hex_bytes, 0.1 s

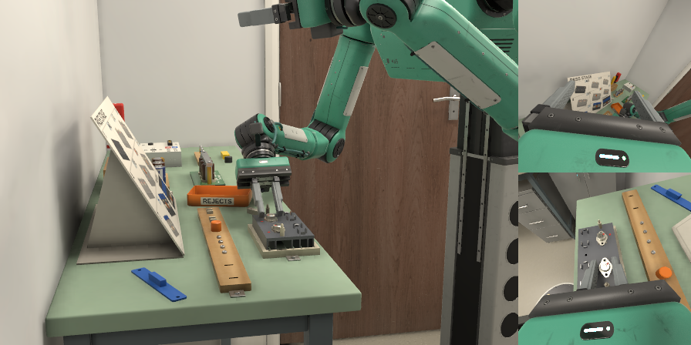R 19 332 1198, 14 63 -76, -98 1 -18, 27. L 22 -44 967, -73 7 68, 66 -18 72, 110. Base. Camera 388, 0 21 98, 100 1 0

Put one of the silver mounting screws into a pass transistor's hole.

8198037EC800800800B1C800800800800800800000800800800
